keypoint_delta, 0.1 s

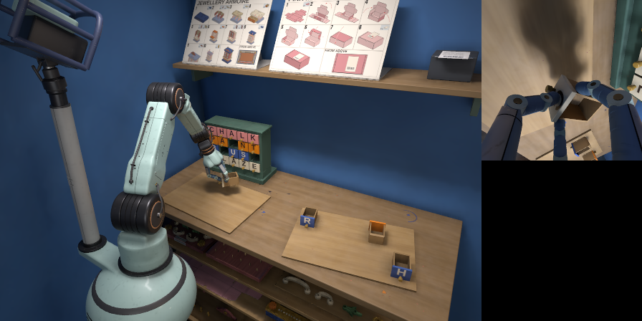R -135 767 1289, 31 95 6, 93 -31 17, 37, tips 0 -12 143, 31 13 146, -31 14 146. Base. Camera 871, -3 47 88, 100 6 0

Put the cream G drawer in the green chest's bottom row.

R458500537510495513476504530t500505497i477494492m523494492 B500500500
